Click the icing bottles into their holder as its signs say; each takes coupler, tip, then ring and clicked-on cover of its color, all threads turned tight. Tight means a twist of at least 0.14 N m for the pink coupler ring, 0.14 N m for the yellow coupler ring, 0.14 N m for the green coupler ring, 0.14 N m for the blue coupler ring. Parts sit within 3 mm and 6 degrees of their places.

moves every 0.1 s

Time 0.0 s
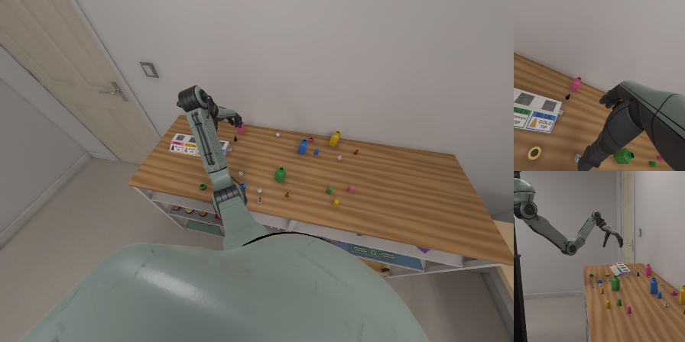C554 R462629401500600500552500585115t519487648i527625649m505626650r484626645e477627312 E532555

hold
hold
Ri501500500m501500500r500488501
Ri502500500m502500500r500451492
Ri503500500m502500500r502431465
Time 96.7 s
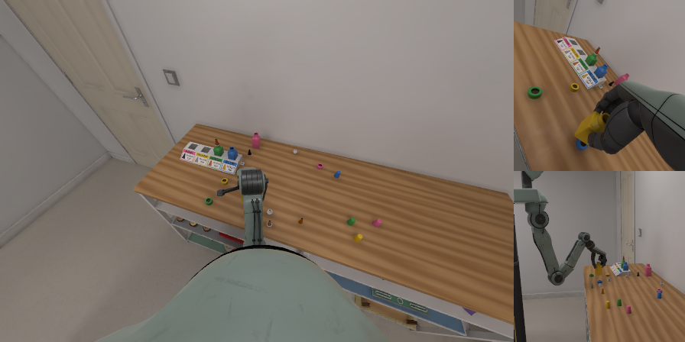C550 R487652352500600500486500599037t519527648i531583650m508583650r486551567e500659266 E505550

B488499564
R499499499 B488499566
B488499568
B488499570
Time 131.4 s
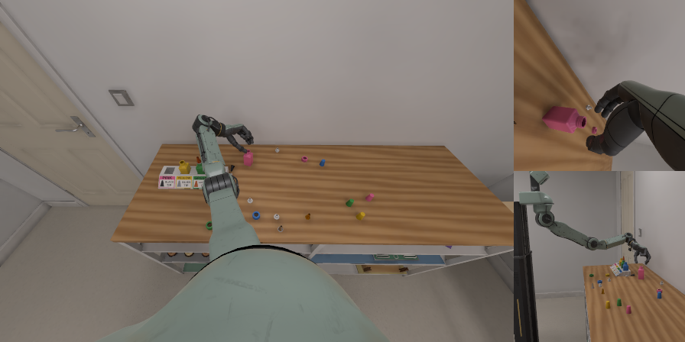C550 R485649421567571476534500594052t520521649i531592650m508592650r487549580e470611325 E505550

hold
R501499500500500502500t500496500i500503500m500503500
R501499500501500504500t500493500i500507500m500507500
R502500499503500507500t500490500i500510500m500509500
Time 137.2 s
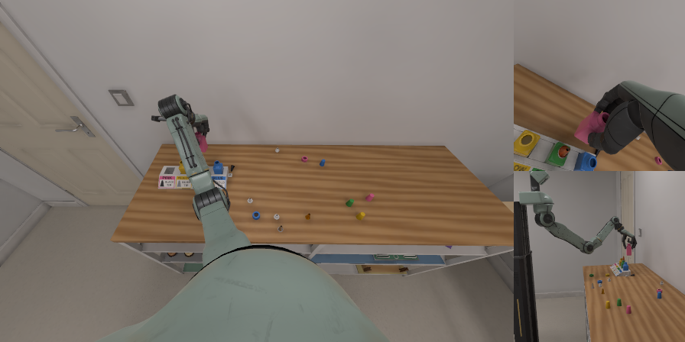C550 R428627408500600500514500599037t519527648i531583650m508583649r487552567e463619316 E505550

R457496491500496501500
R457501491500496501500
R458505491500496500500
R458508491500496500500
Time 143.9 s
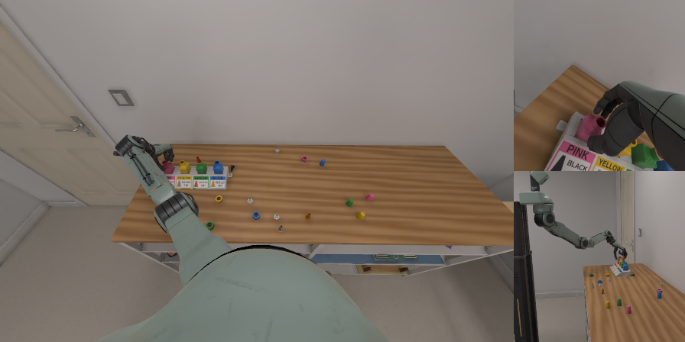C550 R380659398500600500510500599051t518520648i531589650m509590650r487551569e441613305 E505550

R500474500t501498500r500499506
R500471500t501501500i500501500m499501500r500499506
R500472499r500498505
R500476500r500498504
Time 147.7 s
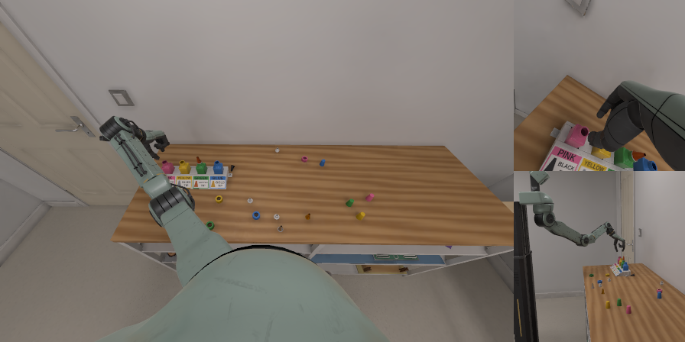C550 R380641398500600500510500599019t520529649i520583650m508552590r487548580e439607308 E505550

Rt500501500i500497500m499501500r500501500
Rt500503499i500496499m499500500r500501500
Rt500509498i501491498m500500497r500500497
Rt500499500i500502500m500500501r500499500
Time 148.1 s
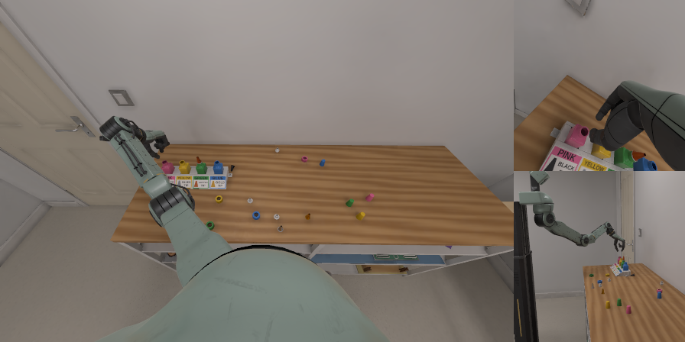C550 R380641398500600500510500599006t520537647i521574648m508552587r487549578e439607308 E505550

Ri499505501
Rr500500502
hold
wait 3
R502500501
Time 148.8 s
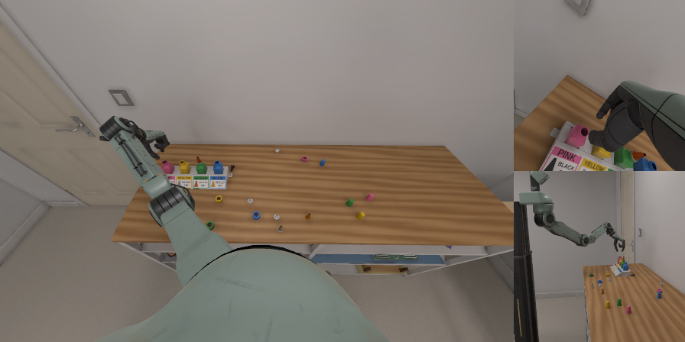C550 R380641398500600500510500599016t520532648i520580650m508552590r487548580e439607308 E505550

R506500502
R514501504500501500500
R522502507499502500500
R531504510499503500500
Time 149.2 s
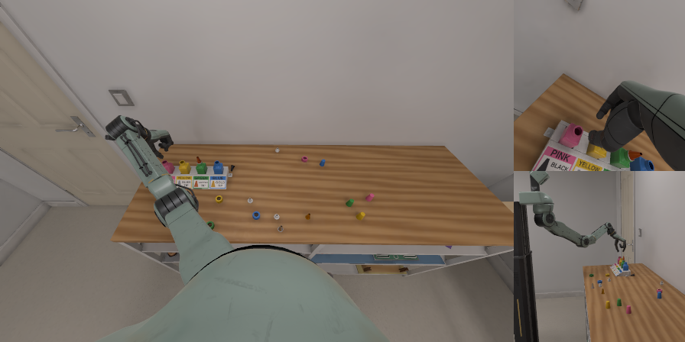C550 R386641400500600500512500599016t520532648i520580650m508552590r487548580e442610309 E505550

R540504512500503500500
R545504514500503500500
R547504515500504500500
R548505515500504500500
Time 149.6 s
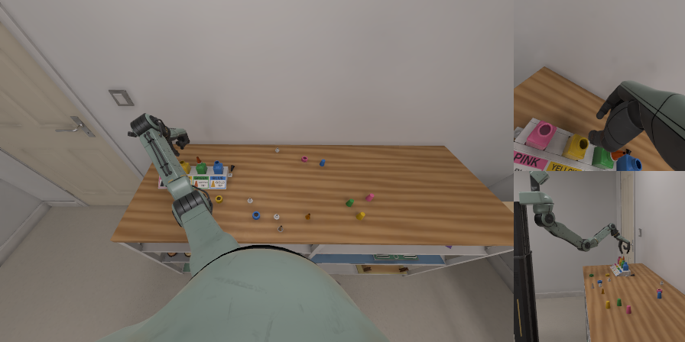C550 R405643406500600500517500599016t520532648i520580650m508552590r487548580e452617311 E505550

R549505515500504500500
R548506515500504500500
R548507515500504499500
R548508515500504499500
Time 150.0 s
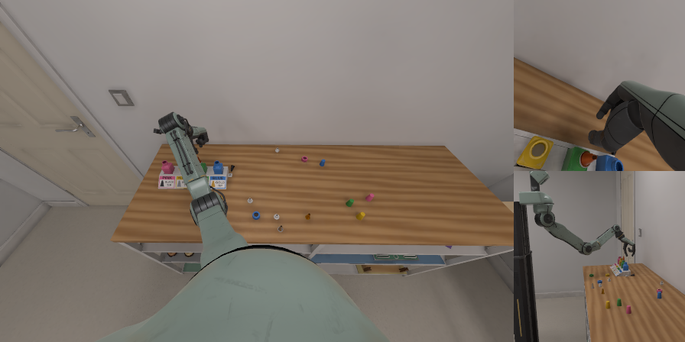C550 R426646413500600500523500597016t520532648i520580650m508552590r487548580e462622313 E505550

R548508515500503500500
R548509515500504500500
R548509515500504500500
R549510515500504500500
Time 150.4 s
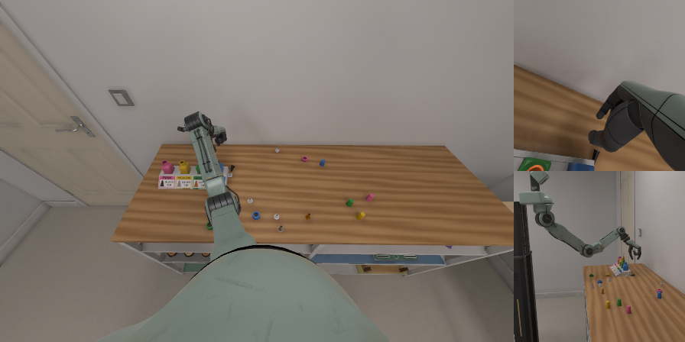C550 R447650420500600500528500596016t520532648i520580650m508552590r487548580e473625316 E505550

R548510515500504500500
R548510515500504499500
R548511515500504499500
R548511515501504500500
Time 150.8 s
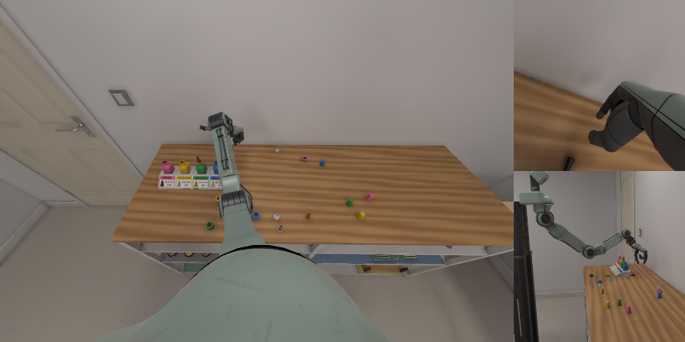C550 R469654427500600499534501594016t520532648i520580650m508552590r487548580e483625319 E505550

R548511515501504500500
R548511515500504500500
R549511515500504500500
R548511515501503499500
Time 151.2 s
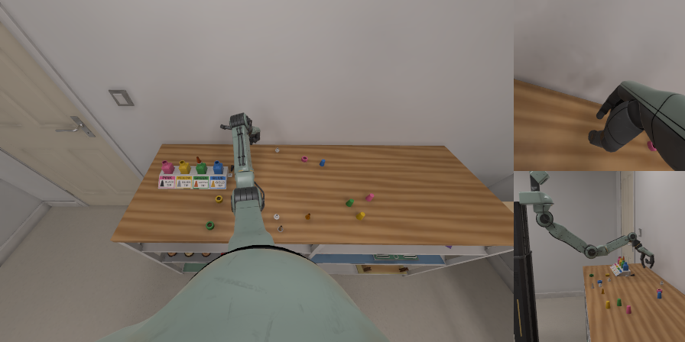C550 R490660434499600499540501592016t520532648i520580650m508552590r487548580e492623322 E505550

R548510515501504499500
R548510515501504500500
R548510515501504500500
R547511514500504500500
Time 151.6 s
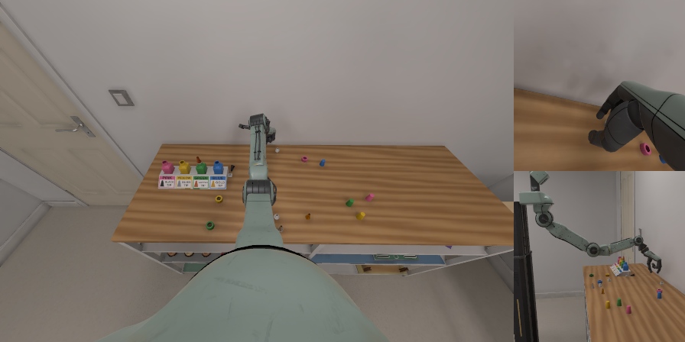C550 R512664441500600499545501589016t520532648i520580650m508552590r487548580e502618327 E505550

R543510514500503500500
R536509512501503499500
R528509509
R518508506501501499500
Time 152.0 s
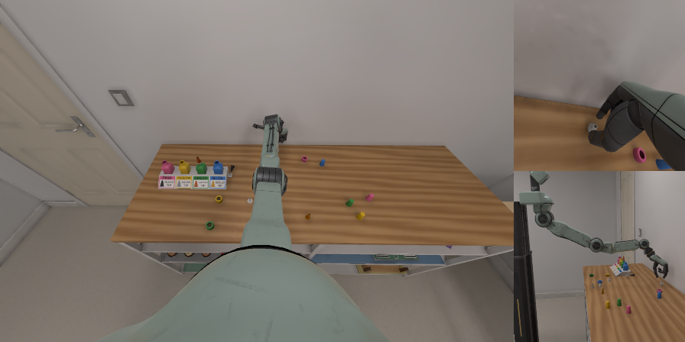C550 R528669446500600499548501587016t520532648i520580650m508552590r487548580e510608332 E505550

R510505503501501500500
R504503502
hold
hold
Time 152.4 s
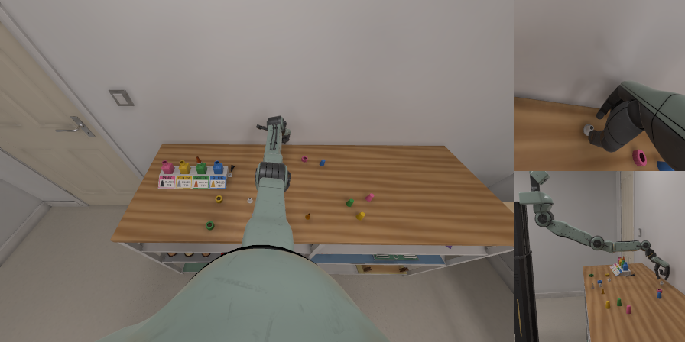C550 R531671447500600500549500587016t520532648i520580650m508552590r487548580e511605334 E505550

hold
hold
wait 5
R500503500
R500507500
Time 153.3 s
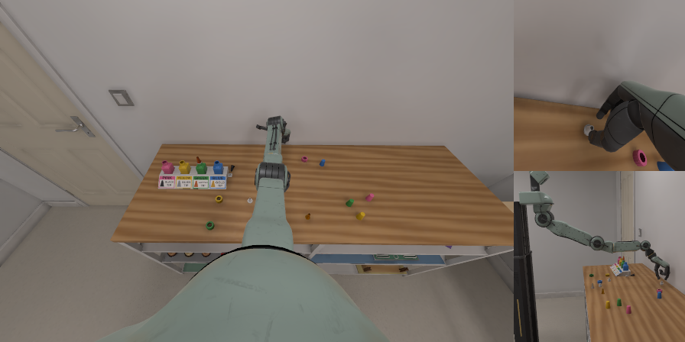C550 R531671448500600500549500587016t520532648i520580650m508552590r487548580e511605334 E505550

R500511500
R500513500
R500511500
R500508500
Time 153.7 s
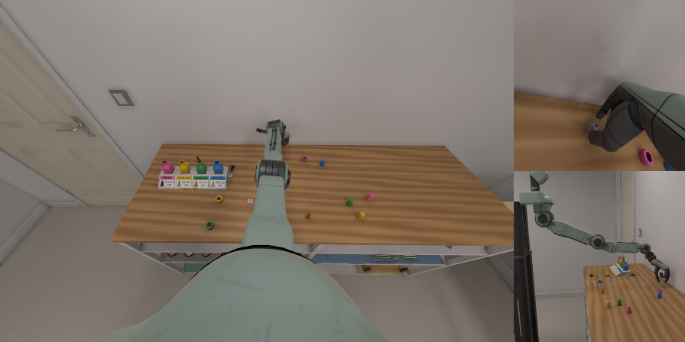C550 R531676447500600500549500587016t520532648i520580650m508552590r487548580e511603335 E505550

hold
hold
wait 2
Rt499503500i500498500
Rt500504500i501496500
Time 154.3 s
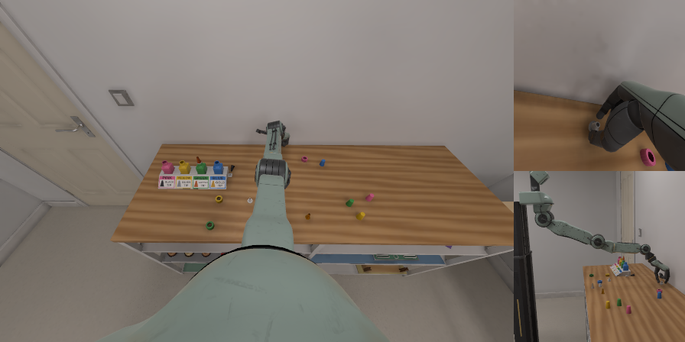C550 R531677447500600500549500587015t520532648i520580650m508552590r487548580e511603335 E505550

Rt500504500
Rt500504500i500496500
Ri500496500
Rt500503500i500496500
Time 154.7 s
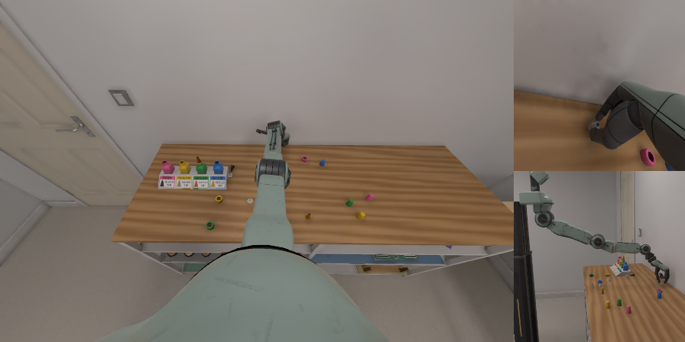C550 R531677447500600500549500587007t520537648i521575650m508552590r487548580e511603335 E505550

Rt500503500i501496500
Rt500503500i501496500
Rt499503500i500496500
Rt500504500i500496500
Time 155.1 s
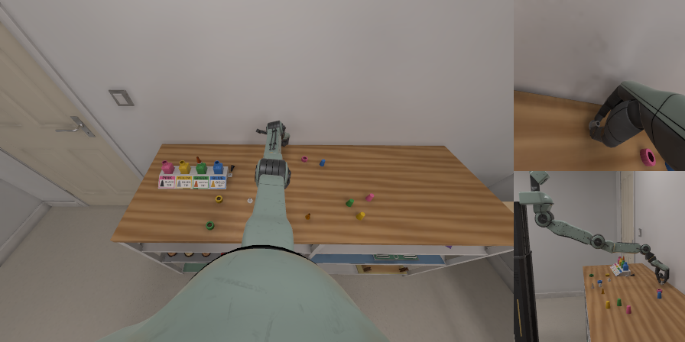C550 R531677448500600500549500587003t520540649i522571650m508552590r487548580e511603335 E505550

Rt500499500
Rt501503499i501496499m500500499r500500499
Rt501508498i501493498m500500496r500500497
Rt501511497i501491497r500500496
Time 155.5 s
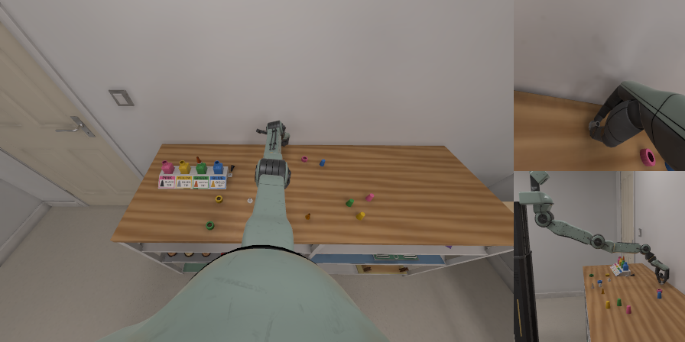C550 R531677448500600500549500587001t520540649i522569650m508552588r487548579e511603335 E505550

Rm500500496r500500496
Rt501511497i502490497m500500496r500500497
Rm500500496r500500497
Rm500500496r500500497
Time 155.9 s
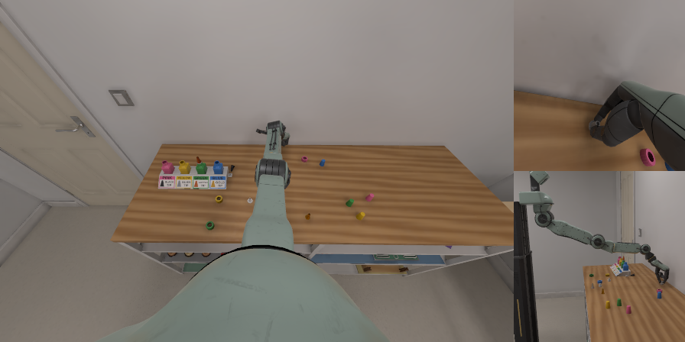C550 R531677448500600500549500587000t520541648i522569650m508553583r487549574e511603335 E505550

Rm500500496r500501497
R500498500m500500496r500501497
R499494500
R496489498m500501497r500501497
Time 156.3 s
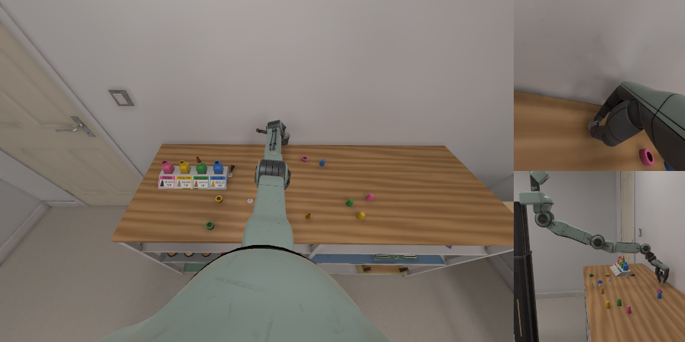C550 R531676447500600500549500587000t520541648i522569650m508553578r487550570e511604334 E505550

R491485495500498500500
R484483491500497500500
R478484488500496500500r500502499
R474486485499494500500
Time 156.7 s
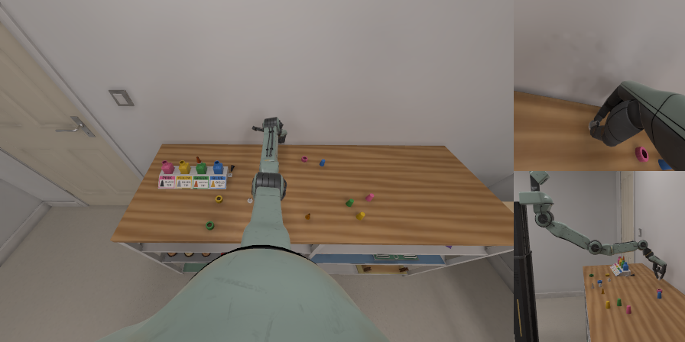C550 R524669444500600500546500589001t520541648i522569650m508554576r487551568e508615329 E505550

R469485482499493500500
R464484479499492500500
R460484477499492500500
R457483476500491500500
